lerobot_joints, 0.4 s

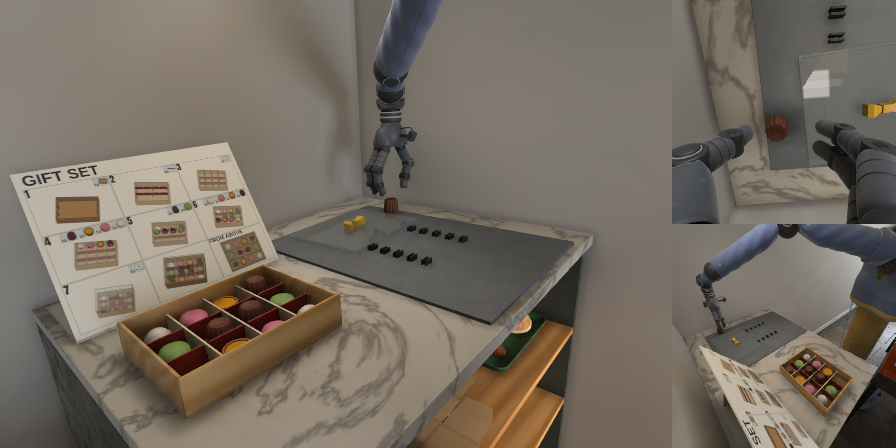R joints 30 111 -115 50 -11 58 46, -81 -1235 955, 2 1 -100, 89 45 2, 79, tips 0 -52 176, 15 50 178, -15 50 178. Torso joints 728. Base. Camera 308 -107 1225, -18 -94 -30, -98 21 -6
{"j1.pos": 29.8, "j2.pos": 110.7, "j3.pos": -114.6, "j4.pos": 49.6, "j5.pos": -10.8, "j6.pos": 58.0, "j7.pos": 45.6, "grip.pos": 52, "thumb_x.pos": 0.0, "thumb_y.pos": -51.7, "thumb_z.pos": 176.4, "index_x.pos": 15.2, "index_y.pos": 50.3, "index_z.pos": 178.2, "middle_x.pos": -15.2, "middle_y.pos": 50.2, "middle_z.pos": 177.7, "t1.pos": 727.5, "forward.pos": 0.0, "left.pos": 0.0, "turn_left.pos": 0.0}

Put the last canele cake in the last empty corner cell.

{"j1.pos": 32.8, "j2.pos": 108.5, "j3.pos": -118.5, "j4.pos": 44.4, "j5.pos": -10.1, "j6.pos": 60.1, "j7.pos": 45.6, "grip.pos": 52, "thumb_x.pos": 0.0, "thumb_y.pos": -51.1, "thumb_z.pos": 176.3, "index_x.pos": 15.2, "index_y.pos": 49.8, "index_z.pos": 178.1, "middle_x.pos": -15.2, "middle_y.pos": 49.8, "middle_z.pos": 177.5, "t1.pos": 727.6, "forward.pos": 0.0, "left.pos": 0.0, "turn_left.pos": 0.0}
